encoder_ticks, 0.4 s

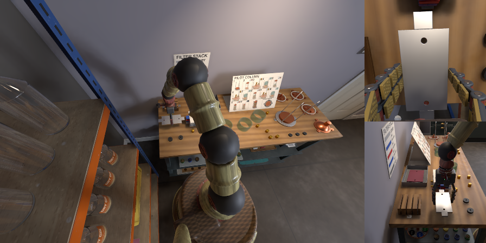R joints -4 34 20 90 0 35 106, 639 46 67, 0 0 -100, -98 21 0, 82. Torso joints 268. Base. Camera 49 169 927, 52 -19 -83, -34 -94 0
2000,2437,2276,3077,2050,2449,3259,82,268,0,0,2048

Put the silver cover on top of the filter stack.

2032,2354,2248,3106,2050,2533,3227,74,268,0,0,2048
